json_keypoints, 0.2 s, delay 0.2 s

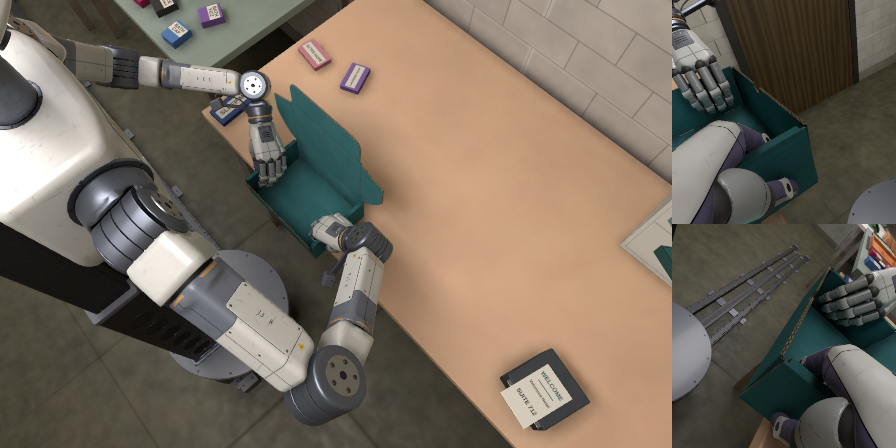R 328 -256 827, -1 5 -100, -11 99 5, 13, tips 16 49 122, 21 77 125, 4 77 125, -13 75 121, -27 77 109. L 321 12 827, -43 -9 -90, 21 96 -19, 2, tips 19 -56 122, 21 -75 125, 4 -71 125, -12 -67 121, -28 -68 109. Camera 140 -618 1933, 20 33 -92, 75 -66 -7
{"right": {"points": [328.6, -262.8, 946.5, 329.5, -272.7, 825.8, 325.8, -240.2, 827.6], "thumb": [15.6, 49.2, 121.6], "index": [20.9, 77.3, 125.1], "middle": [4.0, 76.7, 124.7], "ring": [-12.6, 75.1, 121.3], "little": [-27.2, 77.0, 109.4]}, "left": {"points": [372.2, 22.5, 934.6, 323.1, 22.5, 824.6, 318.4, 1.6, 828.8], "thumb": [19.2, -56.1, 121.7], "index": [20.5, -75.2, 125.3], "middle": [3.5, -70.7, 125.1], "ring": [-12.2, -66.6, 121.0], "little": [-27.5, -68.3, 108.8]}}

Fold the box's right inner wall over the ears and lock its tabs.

{"right": {"points": [330.7, -260.8, 946.7, 330.9, -264.4, 826.4, 328.7, -244.6, 827.4], "thumb": [19.6, 78.2, 104.6], "index": [20.9, 58.3, 121.1], "middle": [4.0, 68.6, 122.7], "ring": [-12.6, 70.1, 120.3], "little": [-27.2, 76.0, 109.4]}, "left": {"points": [375.5, 22.6, 921.5, 319.1, 25.4, 815.1, 315.0, 6.1, 818.7], "thumb": [20.1, -84.5, 103.1], "index": [20.6, -53.6, 119.4], "middle": [4.7, -60.8, 121.2], "ring": [-11.8, -63.4, 120.1], "little": [-27.8, -68.0, 108.8]}}
